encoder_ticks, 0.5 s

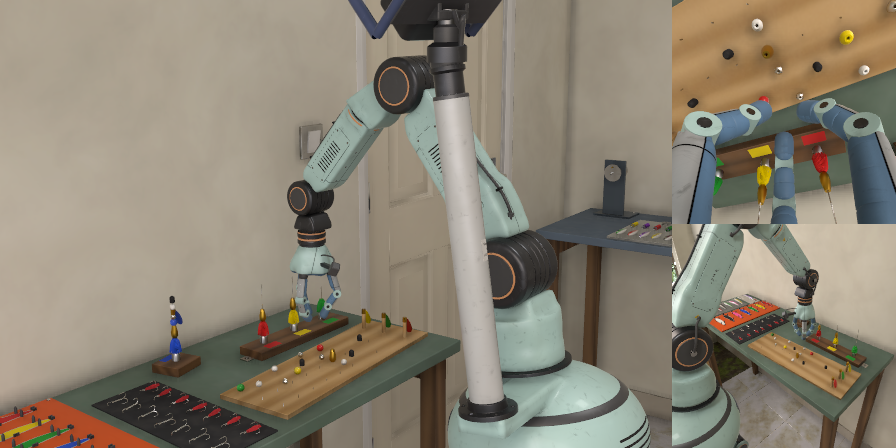R joints 2 21 109 1 41 -44, 446 -18 114, 0 0 -100, 75 66 1, 26, tips 0 -21 147, 18 11 147, -18 10 147. Torso joints 265. Base. Camera -676 1250 679, 62 -75 -22, -77 -63 -2
2075,2284,3291,2058,2519,1545,26,0,-21,147,18,11,147,-18,10,147,265,0,0,2048

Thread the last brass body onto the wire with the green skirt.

2086,2296,3404,2066,2399,1621,26,0,-21,147,18,11,147,-17,11,146,265,0,0,2048
